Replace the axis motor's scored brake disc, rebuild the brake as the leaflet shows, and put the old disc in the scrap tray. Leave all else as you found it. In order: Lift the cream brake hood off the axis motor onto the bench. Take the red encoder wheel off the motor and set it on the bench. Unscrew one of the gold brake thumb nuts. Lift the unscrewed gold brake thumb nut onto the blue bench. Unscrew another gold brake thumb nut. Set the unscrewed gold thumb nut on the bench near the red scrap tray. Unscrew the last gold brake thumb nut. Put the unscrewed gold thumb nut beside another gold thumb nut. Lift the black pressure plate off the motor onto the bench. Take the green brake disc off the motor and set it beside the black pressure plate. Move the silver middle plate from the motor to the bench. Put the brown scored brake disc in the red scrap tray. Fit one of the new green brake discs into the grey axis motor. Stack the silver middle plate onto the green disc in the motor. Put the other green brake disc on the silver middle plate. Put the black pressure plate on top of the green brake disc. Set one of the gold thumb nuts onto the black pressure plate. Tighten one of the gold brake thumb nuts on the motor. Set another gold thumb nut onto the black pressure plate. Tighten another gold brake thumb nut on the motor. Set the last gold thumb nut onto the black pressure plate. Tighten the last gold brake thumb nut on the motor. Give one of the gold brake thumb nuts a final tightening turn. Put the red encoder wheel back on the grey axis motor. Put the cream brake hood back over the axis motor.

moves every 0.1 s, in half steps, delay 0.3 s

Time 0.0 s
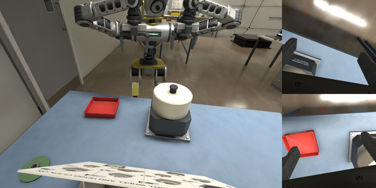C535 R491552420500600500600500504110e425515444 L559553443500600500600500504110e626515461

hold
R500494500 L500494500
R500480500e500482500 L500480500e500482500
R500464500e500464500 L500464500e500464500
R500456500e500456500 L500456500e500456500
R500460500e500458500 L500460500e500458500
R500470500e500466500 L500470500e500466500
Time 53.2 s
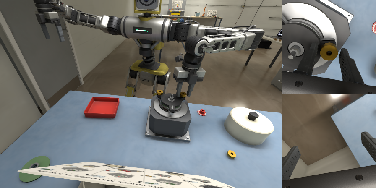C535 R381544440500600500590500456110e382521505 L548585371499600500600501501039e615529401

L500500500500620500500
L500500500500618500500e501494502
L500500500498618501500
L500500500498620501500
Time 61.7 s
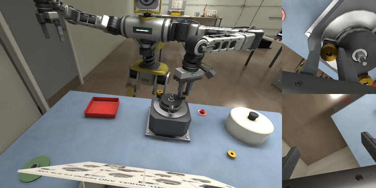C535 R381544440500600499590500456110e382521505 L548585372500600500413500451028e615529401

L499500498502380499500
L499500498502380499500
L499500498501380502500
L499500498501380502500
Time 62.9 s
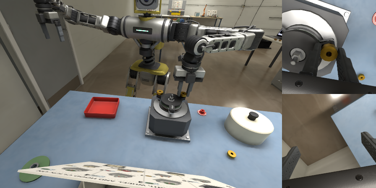C535 R381544440500600500590500456110e382521505 L548584372500600500600500505028e615529401

L501500497500380500500
L501500497500388500515
L502500499500430500511
hold
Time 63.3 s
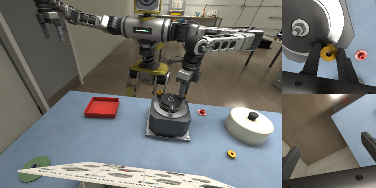C535 R381544440500600499590500456110e382521505 L548584372500600500558500582028e615529401

hold
L500500500500508500500
L500500500500546500500
L500500500500590500500
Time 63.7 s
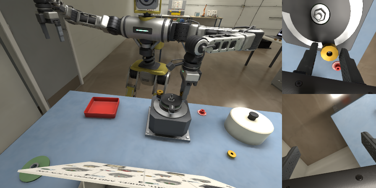C535 R381544439500600500590500456110e382521505 L549584372500600500508500600039e615529401

L500500500500610500500e497494499
L500500500500612500500
L499498498500612500500
L500500500500614500500
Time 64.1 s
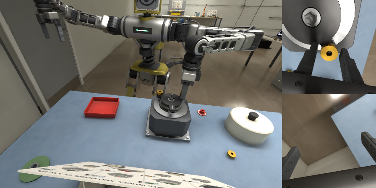C535 R381544440500600500590500456110e382521505 L548584372500600500532500595039e615529401

L500500500498614501500
L500500500498614501500
L500500500500612500500e501494502
L500500500499612498500
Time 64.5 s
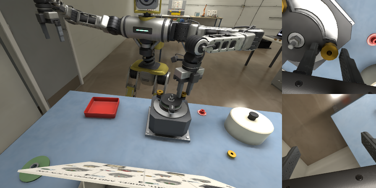C535 R381544440500600500590500456110e382521505 L548584371500600501596500529039e614529401

L500500500499614498500
L500500500500614500500
L500500500500612500500
L500500500500612500500
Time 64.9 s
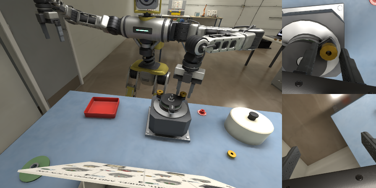C535 R381544440500600500590500456110e382521505 L548584371500600500585500448039e615529401

L500500500500614500500
L500500500500614500500e501496502
L500500500498612501500
L500500500498612501500
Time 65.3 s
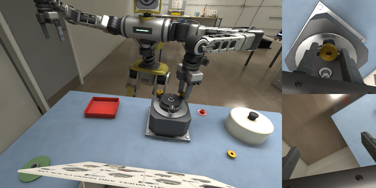C535 R381544440500600500590500456110e382521505 L548584372500600500517500401039e615529401

L500500500500614500500
L500500500500614500500
L500500500500612500500e501496502
L500500500498604501480
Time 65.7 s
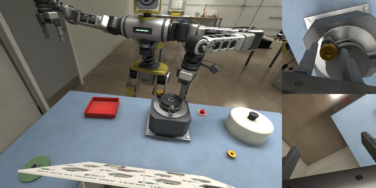C535 R381544440500600500590500456110e382521505 L548584372499600500437500422039e615529401

L500500500498566501500
L500500500500524500500
hold
hold
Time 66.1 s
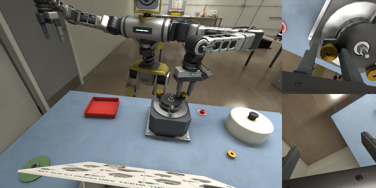C535 R381544440500600500590500456110e382521505 L548584371499600500400499494037e615529401

hold
L500500500500452500500
L500500500500406500500
L500500500500388500500
L500500500502388499500e497492499
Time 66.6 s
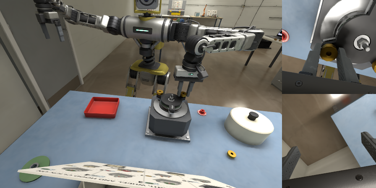C535 R381544440500600500590500456110e382521505 L548584371499600500400499505029e615529401

L500500500502388499500
L500500500500386500500
L500500500500386500500
L499500498502386499500
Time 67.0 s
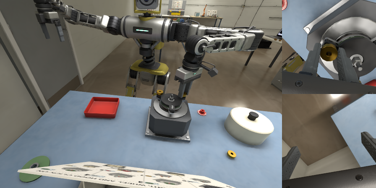C535 R381544440500600500590500456110e382521505 L549584372499600500425500434029e615529401

L499500498502386499500
L499500498501388502500
L499500498501388502500e498494501
L499500498501386502500
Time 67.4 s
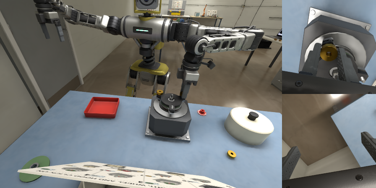C535 R381544440500600500590500456110e382521505 L549584372500600500500500400029e615529401

L499500498500386500500
L499500498501386502500
L501500497501386502500
L501500497500386500500
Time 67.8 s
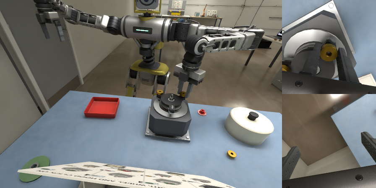C535 R381544440500600499590500456110e382521505 L549584372500600500575500434029e615529401

L501498497500386500500e501496502
L501498497500386500500
L501496497500386500500
L501494497500388500500
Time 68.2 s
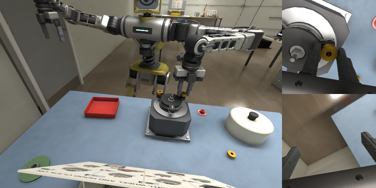C535 R381544440500600500590500456110e382521505 L548584372500600500599500513029e615529401

L501496497500388500500
L502496499500394500500e502494503
L502498499500434500500
L502498499500476500500
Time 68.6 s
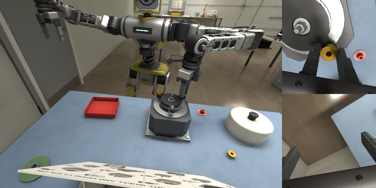C535 R381544440500600500590500456110e382521505 L548583372500600500556500583029e614529400

hold
hold
L502478499
L502456499
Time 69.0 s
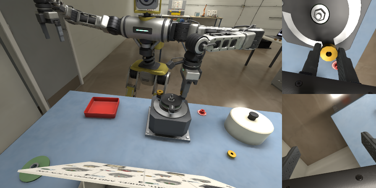C535 R381544440500600500590500456110e382521505 L548583372499600501509499600029e615528401

L500446500
L498450501
L498470501
hold
